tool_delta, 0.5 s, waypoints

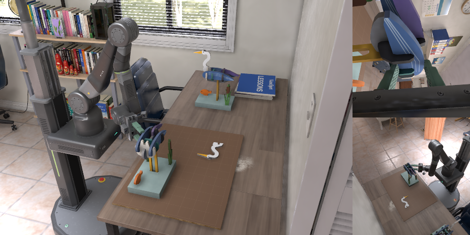R -161 735 1067, 53 -1 -85, -2 -100 1, 48. Base. Camera 952, -1 52 86, 100 3 0

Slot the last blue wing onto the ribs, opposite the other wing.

R500491500500500499490 B500500500
